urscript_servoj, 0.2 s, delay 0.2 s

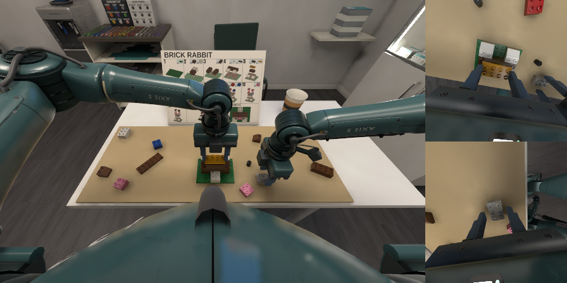R joints 98 47 -115 126 -98 71 168, 346 -170 778, 0 0 -100, -100 -2 0, 46. L joints 94 14 -100 103 -88 80 -92, 383 -7 826, 0 0 -100, 0 -100 0, 57. Torso joints 289. Base. Head 0 49. Camera 107 0 1214, 66 0 -75, 0 -100 0
servoj([1.7061, 0.8188, -2.0155, 2.1998, -1.7021, 1.2427, 2.9285]) # right
rq_move(149) # right
servoj([1.6487, 0.2529, -1.7491, 1.8059, -1.5360, 1.4001, -1.6000]) # left
rq_move(123) # left
set_torso([0.289])
set_base([0.000, 0.000, 0.0000])
set_head([0.0011, 0.8551])

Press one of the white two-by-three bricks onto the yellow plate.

servoj([1.6654, 0.8066, -2.0330, 2.1780, -1.7465, 1.2167, 2.9332]) # right
rq_move(242) # right
servoj([1.6458, 0.2439, -1.7488, 1.7936, -1.5361, 1.3991, -1.6025]) # left
rq_move(146) # left
set_head([-0.0003, 0.8552])
